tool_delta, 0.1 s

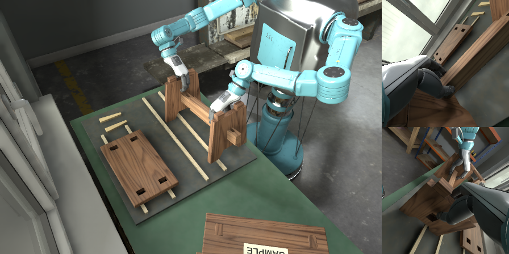R -36 818 1011, 5 100 -7, 54 -8 -84, 14, tips 16 31 124, 22 60 125, 4 61 125. L 113 829 807, 7 99 -11, 86 0 51, 22, tips 17 -29 124, 22 -66 126, 4 -65 125. Base. Camera 986, 0 73 69, 100 0 0

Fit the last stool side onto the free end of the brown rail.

R499500501500500500486t503526490i498481492m500490496 L503498498500501502485t498472489i499519493m500509497
